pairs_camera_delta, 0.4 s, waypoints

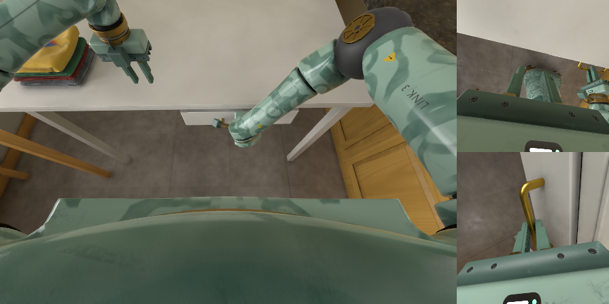R 44 -102 675, -1 -21 98, -2 -98 -21, 12. L -242 -209 480, 0 36 93, 100 -2 0, 32. Base. Head 0 69. Camera 1292, 0 -36 -93

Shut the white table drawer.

R: position x=+2 y=-15 z=+7 rotation rx=+1.2 ry=+0.2 rz=+0.5 grip=-12 | L: position x=+0 y=-1 z=+0 | base forward=+0 left=+0 turn_left=+0.0
